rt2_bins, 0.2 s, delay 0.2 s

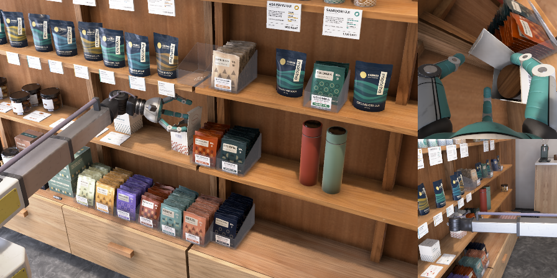R 158 957 135, 89 41 -21, -19 -8 -98, 91, tips 0 -53 147, 47 27 147, -47 27 147. Camera 1047 -436 955, -43 76 -49, 88 48 -3

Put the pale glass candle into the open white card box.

0 128 128 128 128 128 128 207 128 156 116 117 123 129 138 122 129
